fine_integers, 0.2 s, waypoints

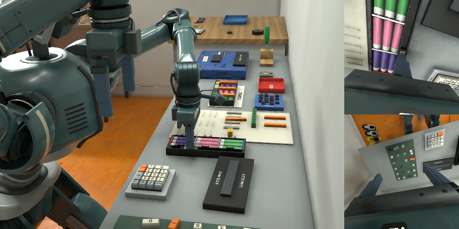R 317 -265 327, 0 0 -100, 0 100 0, 110. L 363 131 34, 1 0 -100, 1 -100 0, 0. Base. Camera 564 -907 577, -21 89 -39, 98 22 -4
31656,-26511,32684,-1,31391,20,11000,36319,13123,3445,31398,213,112,0,0,0,0

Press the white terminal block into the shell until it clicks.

31852,-26436,32708,-3,31416,7,11000,36403,13330,3445,31398,213,112,3400,-16,12,0
